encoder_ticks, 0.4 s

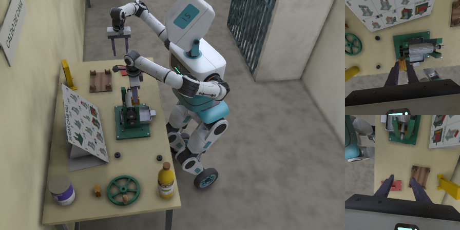R joints 142 65 -109 107 -61 110 -25, 360 -330 1085, 0 0 -100, 93 -36 0, 62. L joints 127 15 -103 80 -54 95 43, 446 44 1072, 0 0 -100, -33 -94 0, 23. Torso joints 292. Base. Camera 919 1160 2251, -36 -57 -73, -86 50 4
3661,2783,806,3269,1359,3300,1768,62,3493,2216,881,2962,1428,3124,2541,23,292,0,0,2048

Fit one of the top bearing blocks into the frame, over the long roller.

3661,2784,806,3270,1359,3299,1768,62,3481,2145,887,2864,1424,3138,2506,18,293,0,0,2048
